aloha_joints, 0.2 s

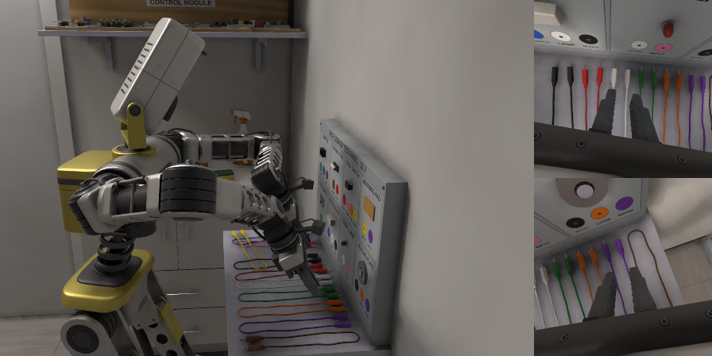R joints 116 34 -126 116 -114 55 -94, 489 -123 109, 52 5 -85, 10 -99 0, 20. L joints 87 29 -90 117 56 -92 92, 460 74 120, 52 5 -85, 9 -100 -1, 20. Torso joints 420. Base. Camera 492 -1059 685, -11 94 -32, 99 12 1
[1.515, 0.511, -1.566, 2.036, 0.970, -1.599, 1.604, 0.18, 2.027, 0.590, -2.203, 2.026, -1.987, 0.955, -1.645, 0.18, 0.420, 0.000, 0.000, 0.000]

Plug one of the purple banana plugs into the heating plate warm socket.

[1.455, 0.369, -1.613, 1.870, 0.869, -1.580, 1.669, 0.18, 1.930, 0.576, -2.206, 1.935, -2.085, 0.878, -1.702, 0.18, 0.421, 0.000, 0.000, 0.000]
